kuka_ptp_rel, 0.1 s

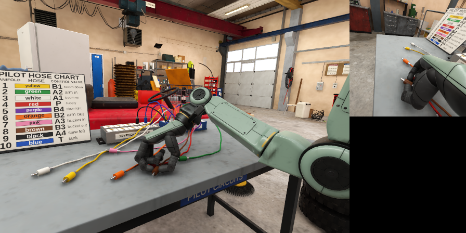R joints 2 4 108 40 -93 -26, 499 152 850, -25 30 -92, 75 66 1, 3, tips 22 39 128, 25 71 129, 7 52 89, -13 49 79. Torso joints 650. Camera 133 435 1100, 71 -68 -18, -69 -73 4

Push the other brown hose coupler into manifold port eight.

GRIP(0.0)
SET_thumb({thumb_x -0.6, thumb_y 1.9, thumb_z -1.5})
SET_index({index_x 0.2, index_y -1.9, index_z -1.2})
